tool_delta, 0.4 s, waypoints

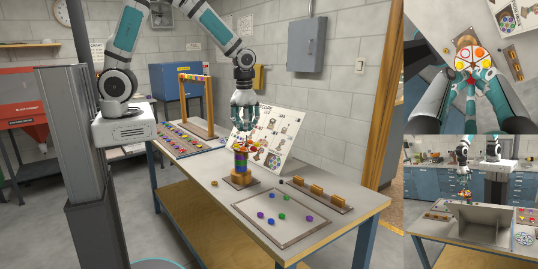R 150 282 895, 1 100 0, 54 -1 -84, 16, tips 0 -17 146, 17 -5 146, 10 13 147, -9 13 146, -14 -5 147. Base. Camera 535, -2 32 95, 100 6 0

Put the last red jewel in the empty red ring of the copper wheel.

R503470512501500507486t500508496i489504494m491488492r507490493l514505492 B500499500
